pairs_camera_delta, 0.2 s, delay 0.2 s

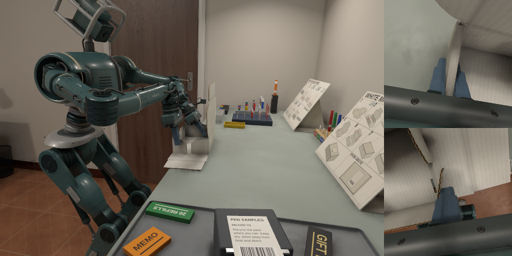R -58 56 943, 17 96 21, -23 25 -94, 0. L 64 24 1175, 58 81 11, -21 28 -94, 9. Base. Camera 1165, 1 -96 -27

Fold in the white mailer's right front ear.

R: position x=+11 y=-17 z=+61 rotation rx=+2.3 ry=-1.9 rz=+8.3 | L: position x=-1 y=+0 z=+0 rotation rx=+0.1 ry=+1.0 rz=+0.2 grip=-9
